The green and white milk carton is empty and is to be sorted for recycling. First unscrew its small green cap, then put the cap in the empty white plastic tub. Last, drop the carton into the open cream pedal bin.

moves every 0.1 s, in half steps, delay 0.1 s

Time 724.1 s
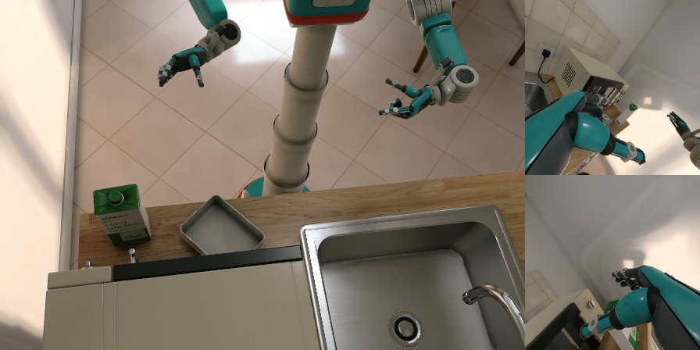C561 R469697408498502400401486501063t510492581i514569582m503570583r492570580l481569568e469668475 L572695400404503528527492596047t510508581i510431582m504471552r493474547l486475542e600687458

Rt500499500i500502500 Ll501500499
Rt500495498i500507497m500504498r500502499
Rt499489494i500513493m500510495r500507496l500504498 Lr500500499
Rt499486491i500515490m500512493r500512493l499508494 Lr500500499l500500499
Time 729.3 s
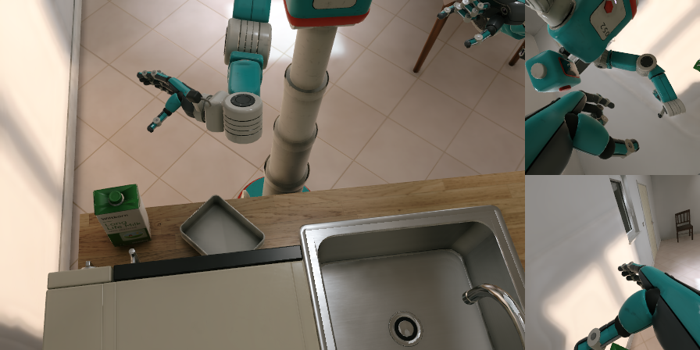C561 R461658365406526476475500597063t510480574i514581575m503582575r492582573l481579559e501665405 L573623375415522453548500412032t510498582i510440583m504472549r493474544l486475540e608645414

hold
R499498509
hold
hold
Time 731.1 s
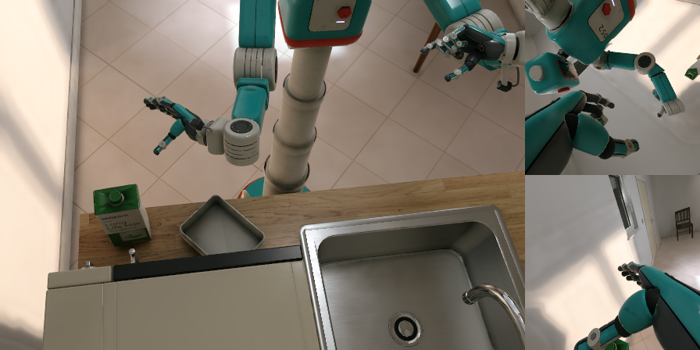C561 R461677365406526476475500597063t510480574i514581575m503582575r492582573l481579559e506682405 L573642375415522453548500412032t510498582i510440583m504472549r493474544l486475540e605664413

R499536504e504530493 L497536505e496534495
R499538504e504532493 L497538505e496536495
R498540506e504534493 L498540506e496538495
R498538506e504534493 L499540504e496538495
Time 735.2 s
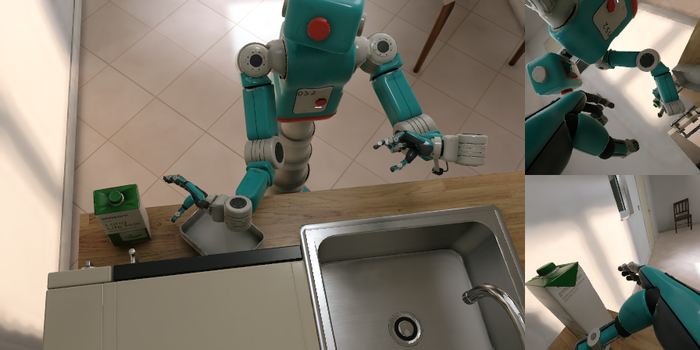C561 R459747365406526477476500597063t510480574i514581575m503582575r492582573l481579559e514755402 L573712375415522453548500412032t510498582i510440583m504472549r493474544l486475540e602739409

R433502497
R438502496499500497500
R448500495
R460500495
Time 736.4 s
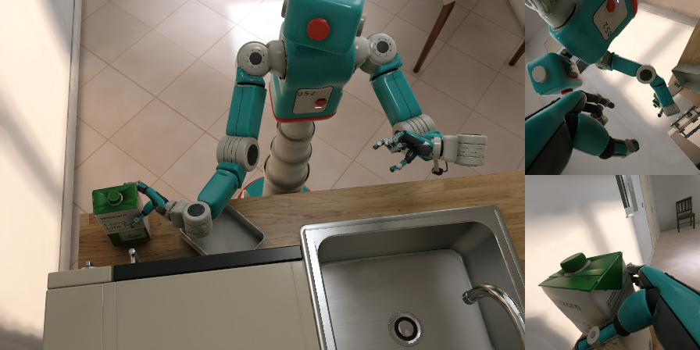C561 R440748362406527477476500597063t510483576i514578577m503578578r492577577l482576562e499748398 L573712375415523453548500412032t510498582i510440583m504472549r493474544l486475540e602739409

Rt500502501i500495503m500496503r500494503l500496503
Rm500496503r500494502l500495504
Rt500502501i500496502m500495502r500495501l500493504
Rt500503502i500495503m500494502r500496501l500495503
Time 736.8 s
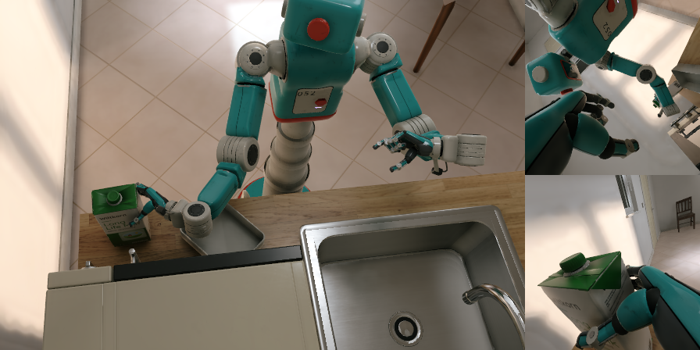C561 R440748362406527477476500597063t510486578i514573580m503573581r492570580l481571566e499748398 L573712375415523453548500412032t510498582i510440583m504472549r493474544l486475540e602739409

Rt500504502m500495501r500494500
Rt500504502m500496500r500494500
Rt500505502i500497501m500495500r500495500
Rt500504502i500494500m500495500r500494500
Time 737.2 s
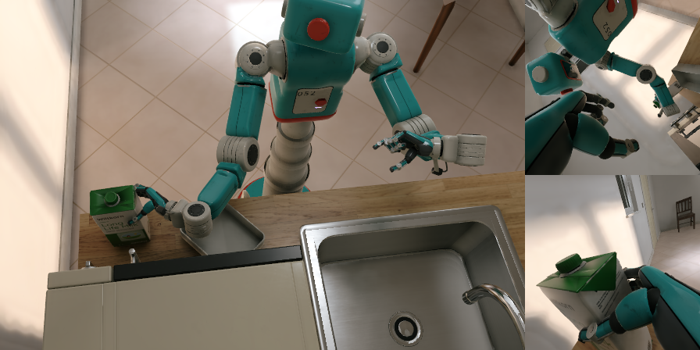C561 R440748362406527477476500597063t510490580i514568582m503567582r492563580l481567568e499748398 L573712375415523453548500412032t510498582i510440583m504472549r493474544l486475540e602739409

Rt500504501m500494500r500494500
Rt500504501i500496500m500495500r500495500l500501500
Rt500499500i500495500m500495500r500500501l500504498
Ri500494500m500495500
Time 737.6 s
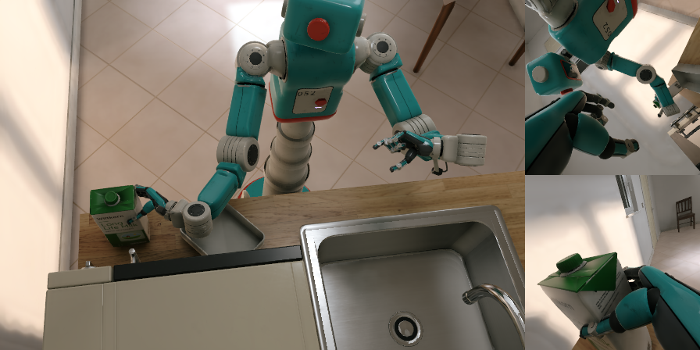C561 R440748362406527477476500597059t510492581i514562583m503561582r492560580l481568568e499748398 L573712375415523453548500412032t510498582i510440583m504472549r493474544l486475540e602739409

Rm500500501
Rt500514503m500499500l500499501
Rt501534502i500490500m500495499r500499500l500498502
Rt503549495i499480498m500488498r500496500l500497502
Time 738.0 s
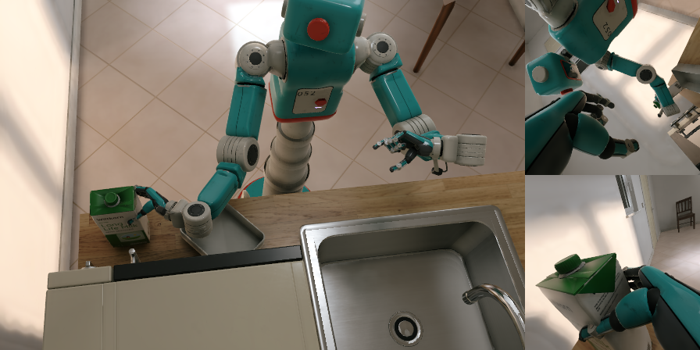C561 R440748362406527477476500597057t510493581i514560582m503560583r492560581l481570567e499748398 L573712375415523453548500412032t510498582i510440583m504472549r493474544l486475540e602739409

Rt503549491i499474496m500484497r500495500
Rt503547491i500472496r500494500
Rm501483497l500498501
Rr501493500
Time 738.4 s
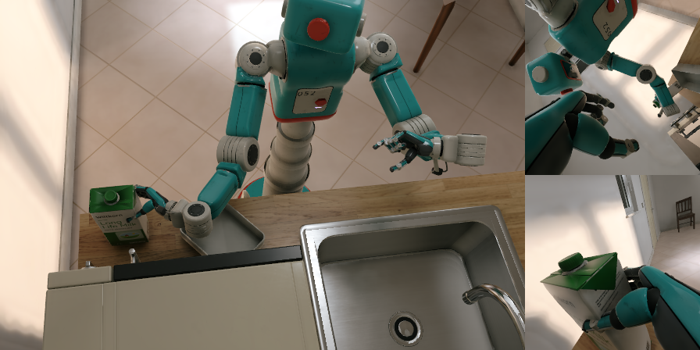C561 R440748362406527477476500597054t510497583i514561583m502561583r491561581l481567568e499748398 L573712375415523453548500412032t510498582i510440583m504472549r493474544l486475540e602739409

Rl500498501
Rl500501499
hold
hold
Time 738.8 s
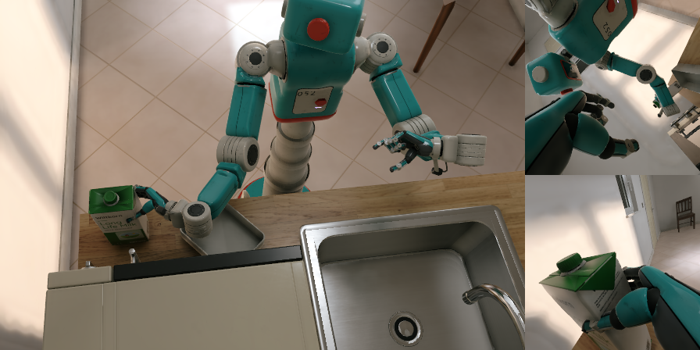C561 R440748362406527477476500597054t510497582i515560583m503560583r492560581l481566569e499748398 L573712375415523453548500412032t510498582i510440583m504472549r493474544l486475540e602739409

Rl500503499
hold
R503496507
Rt503546491i498473495l500498501
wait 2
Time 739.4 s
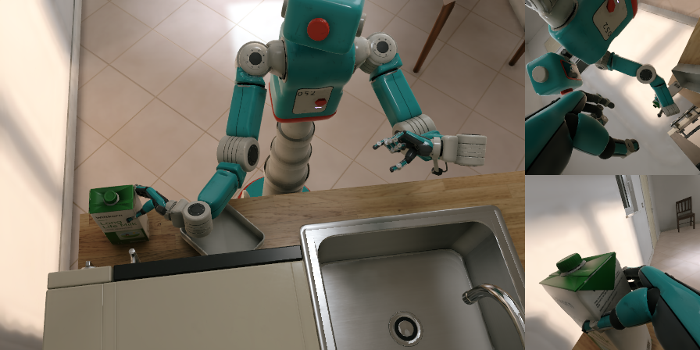C561 R440748362406527477476500597054t510497582i514560583m503560583r492560581l481569568e499749398 L573712375415523453548500412032t510498582i510440583m504472549r493474544l486475540e602739409

Le508496503
Rl500501499 Le525492509
Le536488514
Rt502545491l500502499 Le537486517
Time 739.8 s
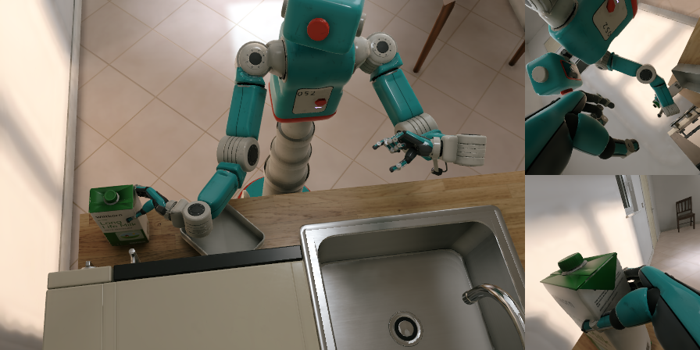C561 R440748362406527477476500597054t511497582i513560583m503560583r492560581l481567568e499749398 L573712375415523453548500412032t510498582i510440583m504472549r493474544l486475540e605739410

Le535482516
Le534478517
hold
Rt501545492l500499500
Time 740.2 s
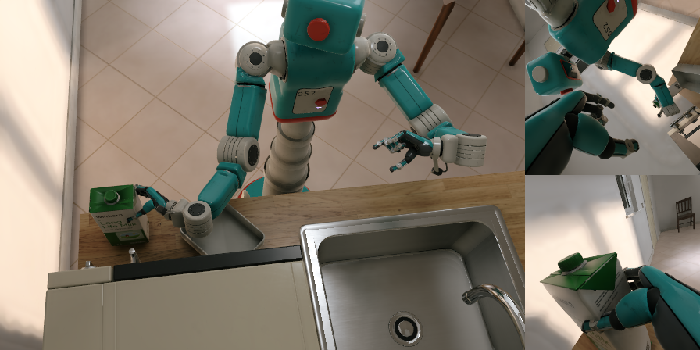C561 R440748362406527477476500597054t511496582i513560583m503560583r492560581l481569567e499749398 L573712375415523453548500412032t510498582i510440583m504472549r493474544l486475540e613736414

hold
hold
R506484506500498500500t501545492l500501499
R513466506500494500500
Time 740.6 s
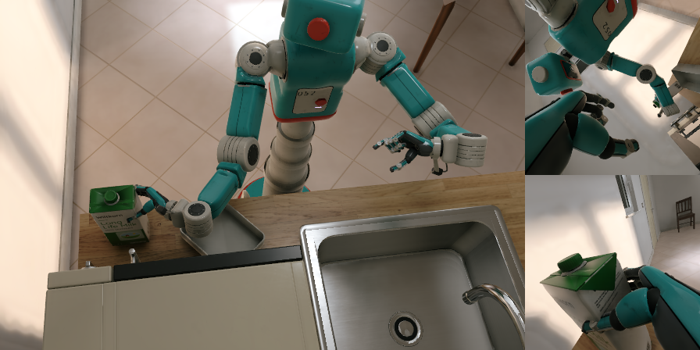C561 R440748362406527477476500597054t510496582i513560583m503560583r492560581l481568567e499748398 L573712375415522453548500412032t510498582i510440583m504472549r493474544l486475540e614735414

R526444505499486502500
R539432506499476502500
R559428508500466500500e536524511
R579434507500456500500e527532518
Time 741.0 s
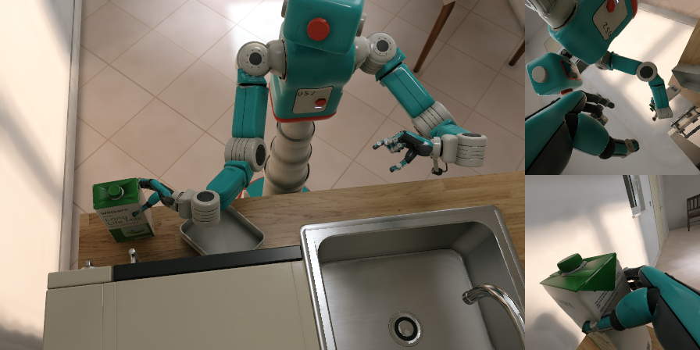C561 R445738362409526467466500594054t510496582i513560583m503560583r492560581l481569567e505750399 L573712375415523453548500412032t510498582i510440583m504472549r493474544l486475540e614735414

R592448503500450500500e522534521
R597460501500446500500e515530522
R601476499502444501500e510528521
R603486496502442501500e522524521
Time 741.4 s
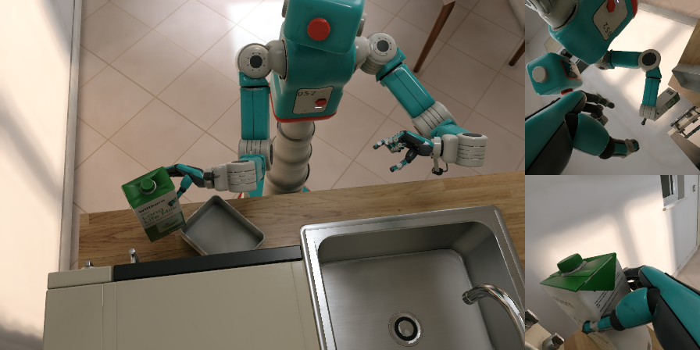C561 R463727362426527438436501577054t510496582i513560583m503560583r492560581l481569567e509757403 L573712375415522453548500412032t510498582i510440583m504472549r493474544l486475540e614735414

R603492496500442500500e524520518
R603494496498442499500e516516515
R601498499500444500500t501544493i501473496m500484498r500494500e506514513
R599500502500444500500e501510510
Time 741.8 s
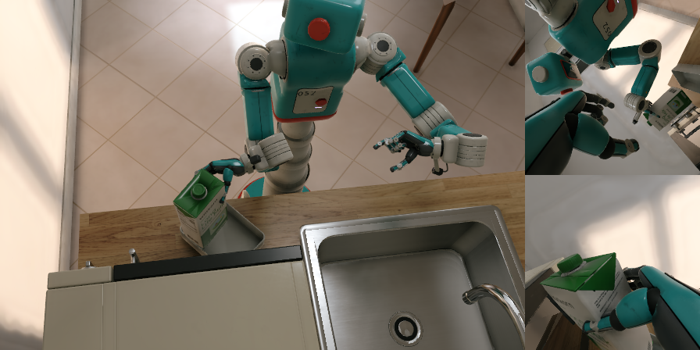C561 R486725360457526413410500544054t510496582i513560583m503560583r492560581l481569567e513762407 L573712375415522453548500412032t510498582i510440583m504472549r493474544l486475540e614735414

R595502508500442500500e502510511
R596504510500442500500e501508510
R595506512501442498500e502508508
R594508514501442498500e506508509
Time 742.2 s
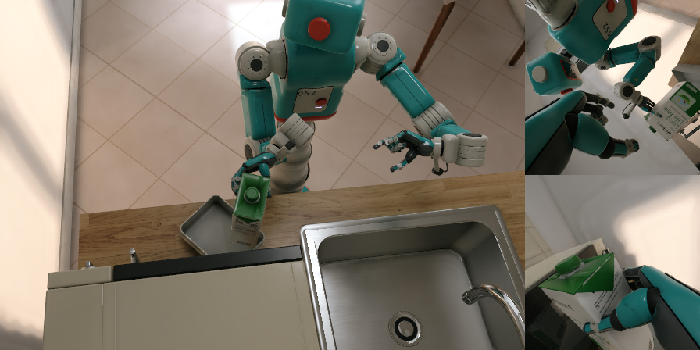C561 R509725360496526404400499504054t508496582i515559583m503560583r492560581l481569567e514764410 L573712375415522453548500412032t510498582i510440583m504472549r493474544l486475540e614735414

R592508517500442500500e510508511
R589508518500444500500e503508509
R585510520500446500500t504544493i499475495m500485497e502508511
R580514524499448497500e503512514
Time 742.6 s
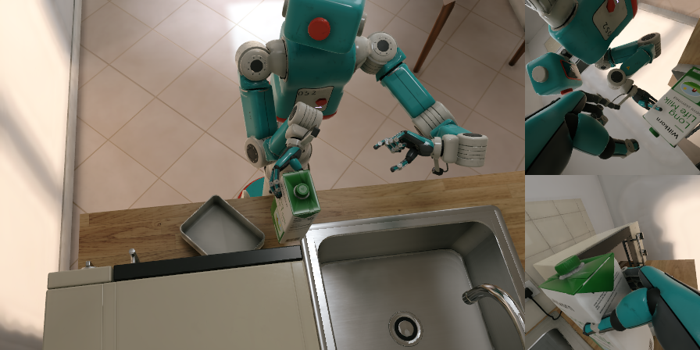C561 R530727363535527410407499463054t508496582i515559583m503560583r492560581l481569567e515766412 L573712375415522453548500412032t510498582i510440583m504472549r493474544l486475540e614735414

R575516528499450497500e492510509
R572518528501452498500e486508507
R568518528500454500500e491508511
R563516527500456500500
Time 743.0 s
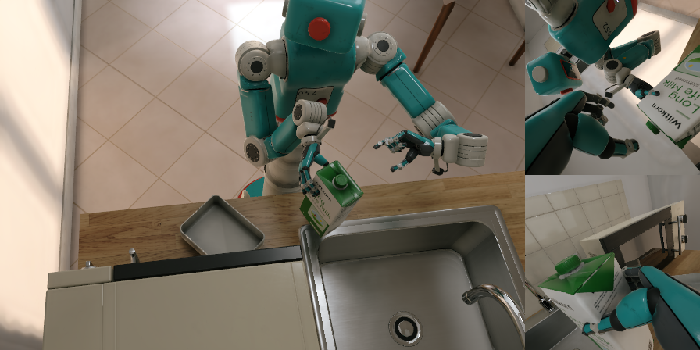C561 R547730369565527429427500432054t509495582i515559583m503559583r492560581l481569567e514768414 L573712375415522453548500412032t510498582i510440583m504472549r493474544l486475540e614735414

R548512522501466498500t505545493m500486498
R532508514499478497500
R513504506
R501500503500498500500
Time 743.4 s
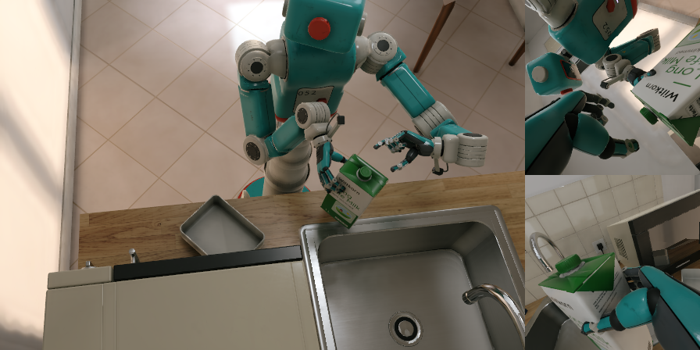C561 R559733374581526448446500416054t510495582i515559583m503559583r492559581l481569567e514770417 L573712375415522453548500412032t510498582i510440583m504472549r493474544l486475540e614735414

hold
hold
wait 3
R496500499e502504504
R494500498e505504508
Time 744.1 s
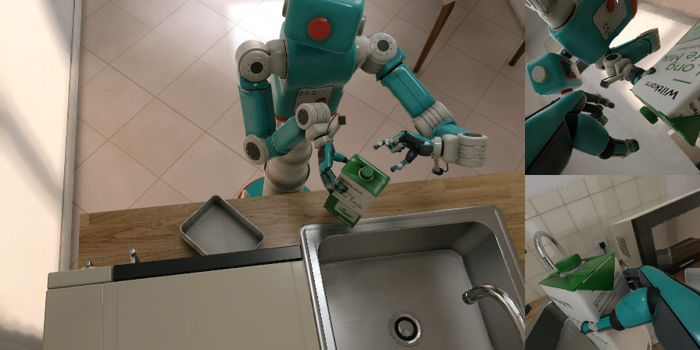C561 R559733374582526448447500415054t511495582i515559583m503559583r492559581l481569567e514770417 L573712375415522453548500412032t510498582i510440583m504472549r493474544l486475540e614735414

Re502502504
Rt502545493i498475496
hold
hold
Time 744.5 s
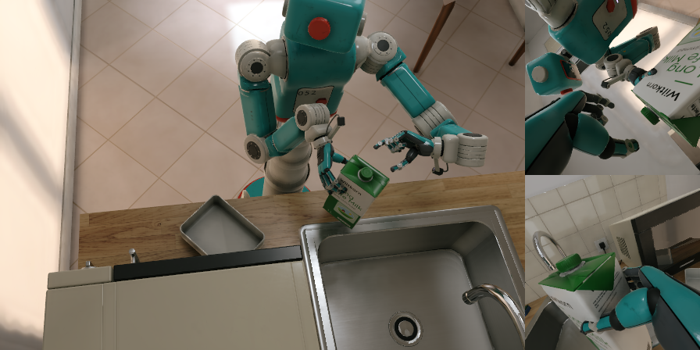C561 R559733373582526448447500415054t511495582i514559583m503559583r492559581l481569567e515770418 L573712375415522453548500412032t510498582i510440583m504472549r493474544l486475540e614735414

L487512494501500503500
L475526486504500505500
Rt501545493m501486498 L468530484504500505500
L469528485502500504500e486510493
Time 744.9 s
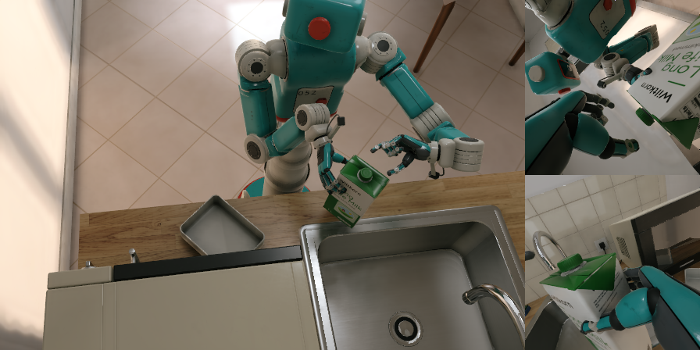C561 R559733373581526448447500416054t511495582i513559583m502559583r491559581l481569567e515770418 L571715374414521453548502412032t510498582i510440583m504472549r493474544l486475540e612737413

L474522488
L482514495
L488506500
Rt500545493
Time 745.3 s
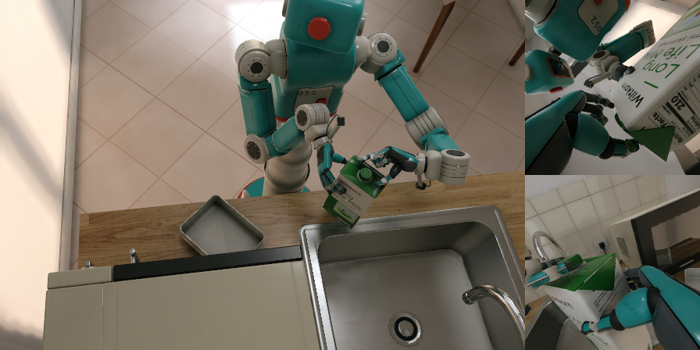C561 R559733373581526448447500416054t510495582i513559583m502559583r491559581l481569567e515770418 L566720371414520453548504413032t510498582i510440583m504472549r493474544l486475540e610739413

hold
Lt500494500i500506500
hold
Li500506500
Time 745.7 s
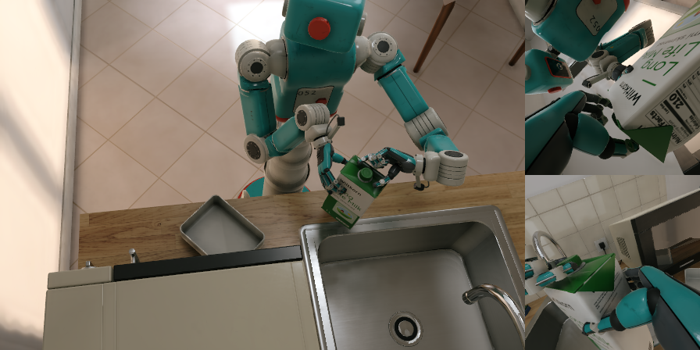C561 R559733373581526448447500416054t509495582i513559583m502559583r491559581l481569567e515770418 L566720370414520453548504413030t510497582i510442583m504472549r493474544l486475540e610739412

Lt500495500i500505500
Lt500496500i500505500
Lt500496500i500505500
Lt500496500i500505500
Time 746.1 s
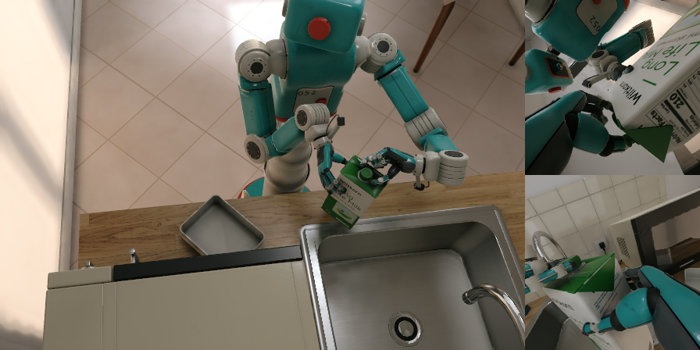C561 R559733373581526448447500416054t509495582i513559583m502559583r491559581l481569567e515770418 L566720370414520453548504413020t510490582i510449583m504472549r493474544l486475540e610739412

Lt500496500i500505500
Lt500496500
Lt500498500i500499500
Lt501484496i502516495m500500499r500500499l501500499
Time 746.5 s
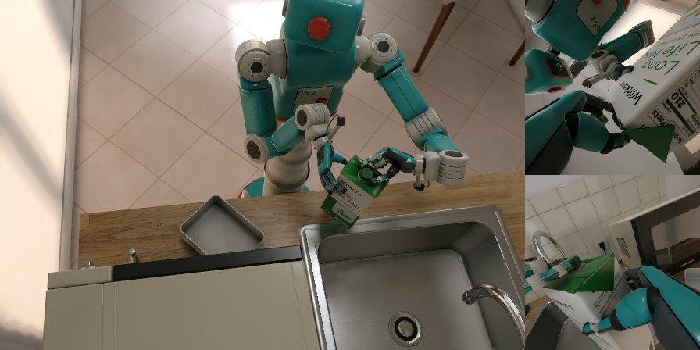C561 R559733373581526448446500416054t509495582i513559583m502559583r491559581l481569567e515770418 L566720370414520453548504413015t510487582i510452583m504472549r493474544l486475540e610739412

Lt503469486i505531484m500500498r500500498l501500498
Lt506461476i508538473
Lt505463476m500500498r500500498
Rt503544493i501474495 Lt504469484i506533481m500500498r500500498l501500498
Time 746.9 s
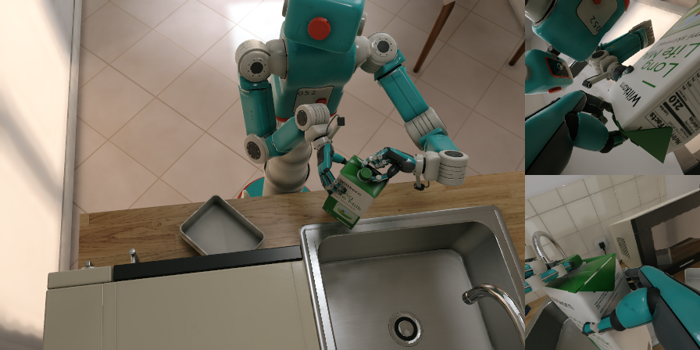C561 R559733373581526448446500416054t509495582i513559583m502559583r491559581l481569567e515770418 L566720370414520453548504412010t510483581i510453582m504472547r493474542l486474538e610739412

Lt502480492i504528488
Lt502486496i503525492m500500498r500500498l500500498
Lt502485495
Lt502482494i502522492m501500498r500500498l500500498
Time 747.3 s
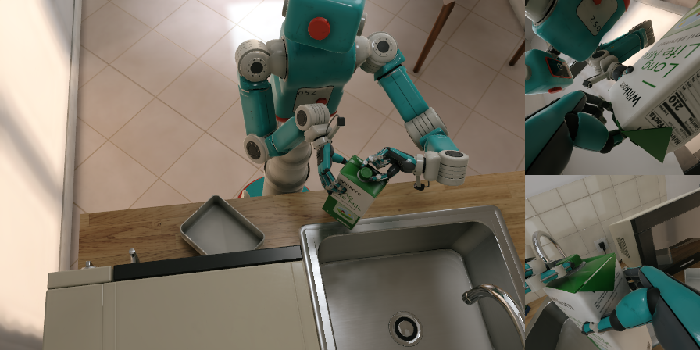C561 R559734373581526448446500416054t509495582i514559583m503559583r492559581l481569567e515770418 L566720370414520453548504412011t511484582i512454583m504472545r493474540l486474536e610739412

Lt502476490i502525489
Lt502472487i502528485m500500498l500499499
Lt503469484i504531482r500499499
Lt502483495i503518494
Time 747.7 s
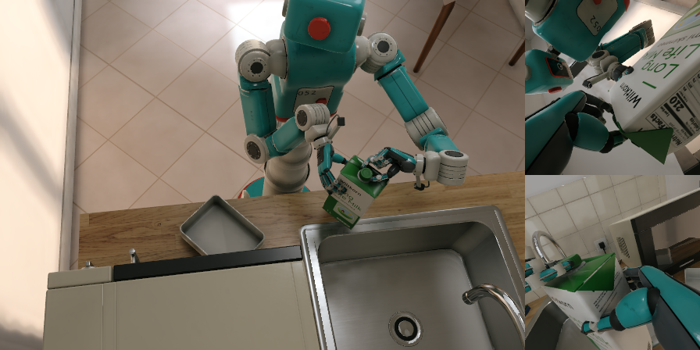C561 R559734373581527448446500416054t510495582i514559583m503559583r492559581l481569567e515770418 L566720370414520453548504412011t510484582i510454582m504472543r494474538l486474534e610739412

Lt501501500i501500500m500500501r500500501l500501500
Lt501503500i501498500r500501501l500501500
Lt500504500i501496500
Lt500509500i501492500m500500502r500500501l500500501
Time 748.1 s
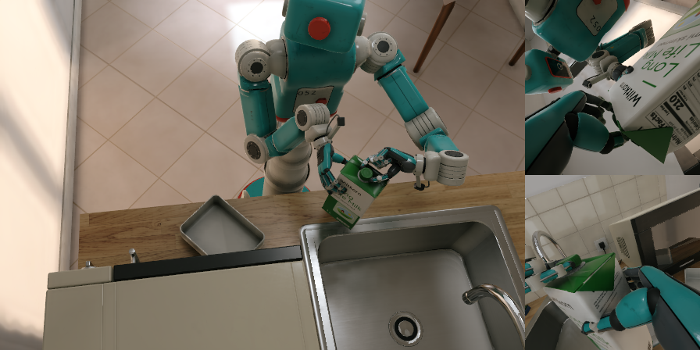C561 R559734373581527448446500416054t510495582i515559583m503559583r492559581l481569567e515770418 L566720370414520453548504413015t511486582i511451583m504472543r494474539l486474534e610739412

Li500491500m500500504r500500502l500499503
Lt500505500i499495500m500500504l500500503
Li499500500m500500503
Lt499499500i499502500m500499502r500499503l501500502
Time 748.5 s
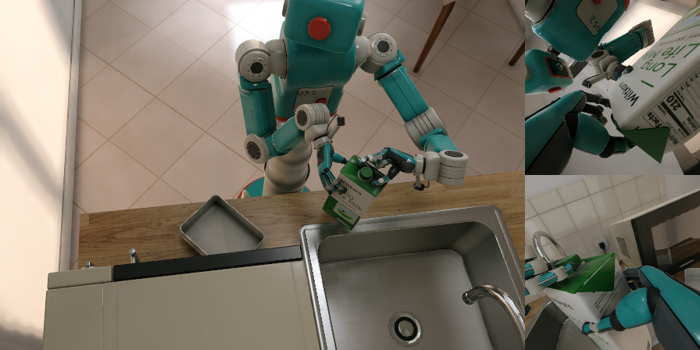C561 R559733373582526448447500415054t509495582i515559583m503559583r492559581l481569567e515770418 L566720370414520453548504413026t510494582i511443583m504472547r494474541l486474537e610739412

hold
hold
Rt503545493 Lr500500501l500500501
hold
L496498507
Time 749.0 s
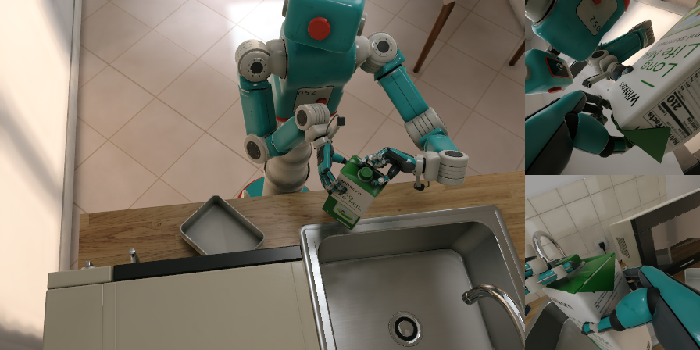C561 R559733373581526448447500416054t510495582i515559583m503559583r492559581l481569567e515770418 L566720370414520453548504413025t510493582i510445583m504471549r494473543l486474539e610739412

hold
hold
hold
L495498504
L493498503t500495500i500505500
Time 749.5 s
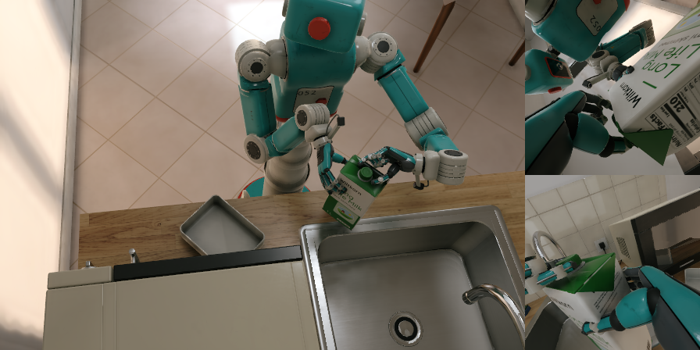C561 R559733373581526448447500416054t510495582i515559583m503559583r492559581l481569567e515770418 L566720371414520453548504413025t510493582i510445583m504471549r494473544l486474539e610739413

L493498503
Li500505500
Lt500496500i500505500
Lt500496500i500505500
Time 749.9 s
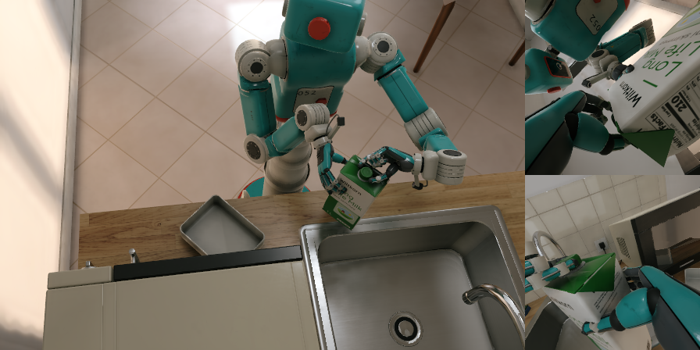C561 R559733373581526448447500416054t510495582i515559583m503559583r492559581l481569567e515770418 L565720371414520453548504413018t510489582i510450583m504471549r494473544l486474539e609739412

Rt504545493i498474496 Lt500496500i500505500
Lt500501500
Lt501483496i502517495r500500499l500500499
Lt504467485i505530484m500500498r500500498l500500498
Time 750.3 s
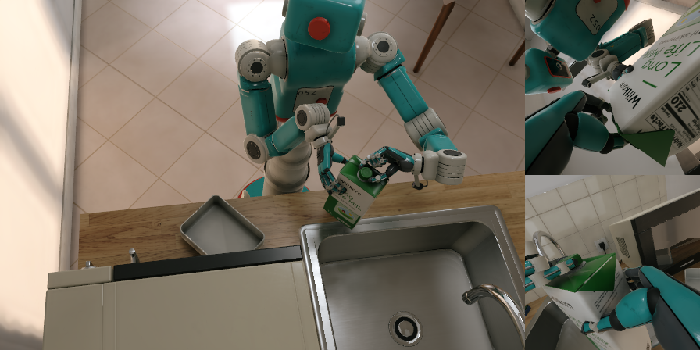C561 R559733373582526448447500415054t510495582i513559583m503559583r492559581l481569567e515770418 L565720371414520453548504413016t510488582i510454583m504471549r494473544l486474539e609739412

Lt506458474i508536473
Lt506460474m500500498r500500498
Lt506460474i508537471m500500498r500500498l501500498
Lt507463476i509540470m500500498
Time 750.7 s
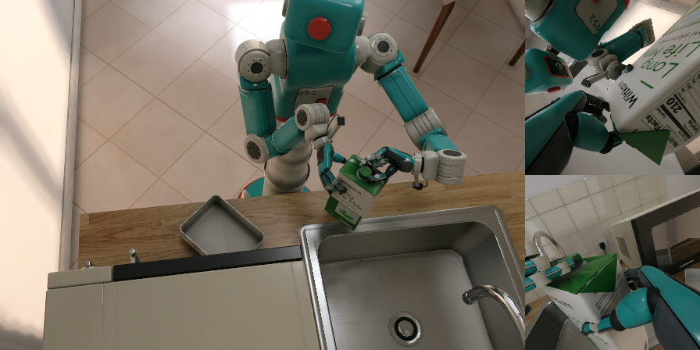C561 R559733373582526448447500415054t509495582i513559583m503559583r492559581l481569567e515770418 L565720371414520453548504413011t509482581i510452582m504471546r494473541l486474537e609739412

Lt507465478i509541470m500500498r500500498
hold
Lt507466478m500500498r500500498l500500498
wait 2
L498500506500494500500m500500498r499499499l500499500
